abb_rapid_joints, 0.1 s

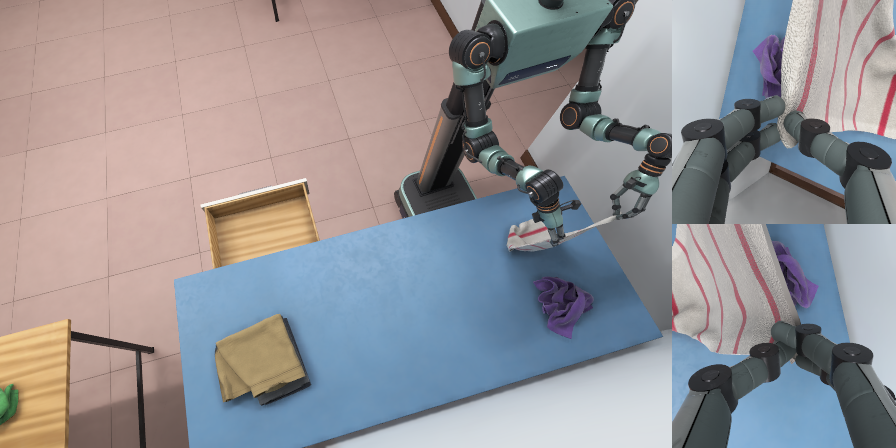R joints 28 -6 99 13 -99 17, 623 -126 1187, 44 33 -83, 89 -25 37, 0, tips 0 0 143, 12 -1 146, -12 16 145. L joints 28 -9 99 11 -99 12, 622 114 1188, 44 -34 -83, -90 -16 -41, 0, tips 0 9 145, 12 -7 147, -12 -8 148. Torso joints 932. Base. Camera 836 -882 2301, -39 10 -91, 31 95 -4
T_ROB_R: MoveAbsJ [28.4,-6.4,99.2,13.3,-99.3,17.3], vmax, fine, tool0;
T_ROB_R: g_MoveTo 0.0;
T_ROB_R: Set_thumb [0.0,0.4,143.2];
T_ROB_R: Set_index [11.5,-0.9,146.1];
T_ROB_R: Set_middle [-11.5,15.6,145.2];
T_ROB_L: MoveAbsJ [28.3,-8.6,99.1,11.2,-99.4,11.9], vmax, fine, tool0;
T_ROB_L: g_MoveTo 0.0;
T_ROB_L: Set_thumb [0.0,8.5,145.4];
T_ROB_L: Set_index [11.5,-7.4,147.4];
T_ROB_L: Set_middle [-11.5,-7.8,147.7];
Set_torso [932.5];
Set_base [0.0,0.0,0.0];

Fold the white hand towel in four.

T_ROB_R: MoveAbsJ [28.3,-6.4,98.8,13.3,-98.7,17.2], vmax, fine, tool0;
T_ROB_R: Set_thumb [0.0,8.9,138.1];
T_ROB_R: Set_index [11.5,-10.3,141.2];
T_ROB_R: Set_middle [-11.5,10.6,143.0];
T_ROB_L: MoveAbsJ [28.1,-8.6,98.8,11.2,-98.9,11.8], vmax, fine, tool0;
T_ROB_L: g_MoveTo 0.4;
T_ROB_L: Set_thumb [0.0,-5.1,138.5];
T_ROB_L: Set_index [11.5,4.4,141.2];
T_ROB_L: Set_middle [-11.5,5.6,141.5];
Set_torso [938.8];
Set_base [-0.1,0.0,0.0];
